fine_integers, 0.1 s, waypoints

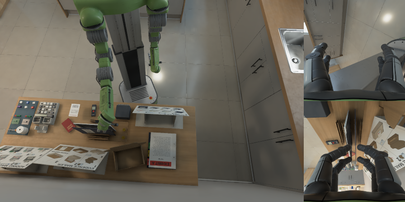R 556 -373 1080, -14 -35 -93, 92 -39 1, 14, tips 19 -15 147, 18 15 146, -18 14 146, -18 -14 147. L -104 227 697, -81 13 -58, 58 -2 -82, 126, tips 19 74 147, 18 -74 146, -18 -74 147, -18 74 147. Base. Camera 905 -128 2199, -34 12 -93, 33 94 0
55585,-37251,108031,24118,15878,-4545,1352,1852,-1489,14680,1842,1463,14626,-1842,1436,14636,-1842,-1438,14663,-10432,22651,69735,-16901,-15442,7428,12610,1854,7436,14689,1842,-7435,14615,-1842,-7395,14699,-1842,7386,14685,0,0,0

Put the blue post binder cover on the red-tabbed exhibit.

56084,-37640,107631,24127,15988,-4505,1361,1852,-1511,14688,1842,1493,14637,-1842,1467,14647,-1842,-1470,14674,-10122,22329,69935,-16863,-15413,7429,12610,1842,7401,14657,1842,-7428,14621,-1842,-7388,14704,-1842,7393,14602,122,-63,-1
